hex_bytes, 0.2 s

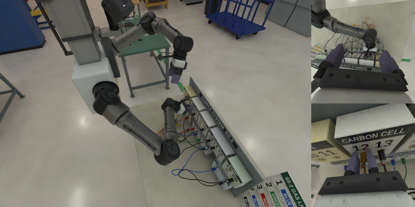R 182 808 667, 84 49 23, 26 0 -97, 22. L 63 509 641, -27 92 -29, -8 28 96, 94. Base. Camera 1033, -5 74 67, 100 6 0

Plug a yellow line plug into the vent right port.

81B8027C9800800800B50800800800800800800000800800800
